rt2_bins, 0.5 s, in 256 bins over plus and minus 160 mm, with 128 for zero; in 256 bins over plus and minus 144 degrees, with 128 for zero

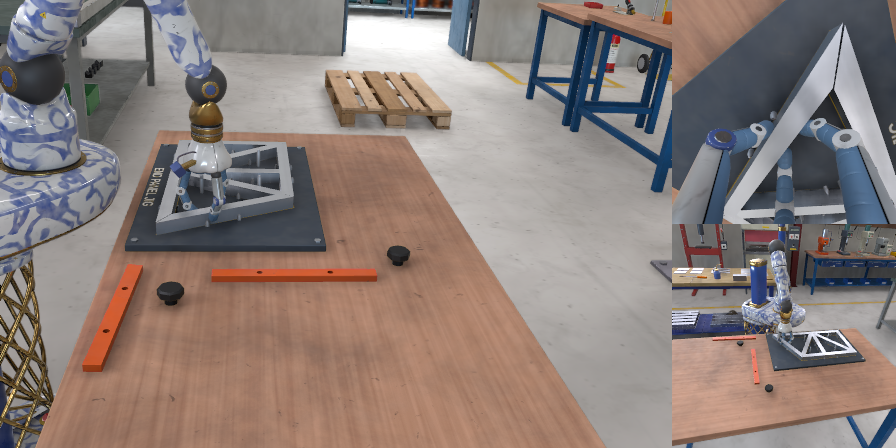R 230 -271 39, 2 2 -100, 38 93 3, 32, tips 0 -21 147, 21 14 148, -21 14 148. Base. Camera -687 -1162 604, 76 49 -42, 56 -82 6

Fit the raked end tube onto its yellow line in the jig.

0 128 128 128 128 128 128 142 128 96 135 151 147 134 107 145 133 128 128 128
